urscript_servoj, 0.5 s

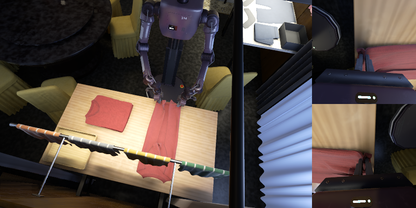R joints 21 8 -31 65 -46 -54 -17, 507 -32 831, 15 24 -96, -99 1 -15, 8. L joints 15 13 -14 69 -54 -55 -27, 505 137 832, 15 -25 -96, 99 0 15, 7. Torso joints 900. Base. Camera 1260 28 2265, -45 -5 -89, -20 98 4
servoj([0.3655, 0.1407, -0.5426, 1.1316, -0.8015, -0.9476, -0.3052]) # right
rq_move(238) # right
servoj([0.2534, 0.2220, -0.2461, 1.2055, -0.9437, -0.9648, -0.4720]) # left
rq_move(238) # left
set_torso([0.900])
set_base([0.000, 0.000, 0.0000])

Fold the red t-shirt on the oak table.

servoj([0.1924, 0.3016, -0.6896, 1.4553, -0.5876, -0.9272, -0.3022]) # right
rq_move(239) # right
servoj([0.0056, 0.3341, -0.2979, 1.5251, -0.7639, -0.8877, -0.5067]) # left
rq_move(239) # left
set_base([0.000, 0.000, 0.0001])
